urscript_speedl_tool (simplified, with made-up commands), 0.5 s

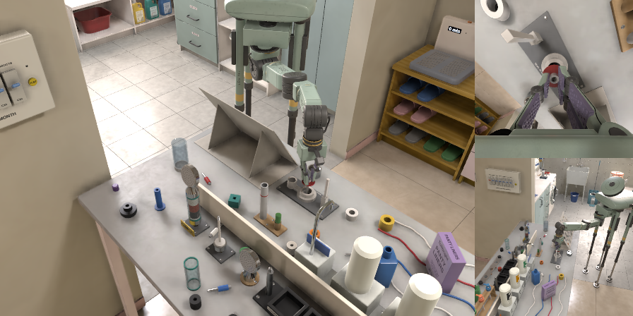R 235 964 1068, 3 100 -1, -98 2 -20, 15. Base. Camera 1944, -1 64 77, 100 1 0

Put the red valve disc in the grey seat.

speedl(in_tool([-0.002, 0.001, 0.074, 0.00, 0.00, 0.00]), a=5)
rq_move(235)
set_base([0.000, 0.000, 0.000])
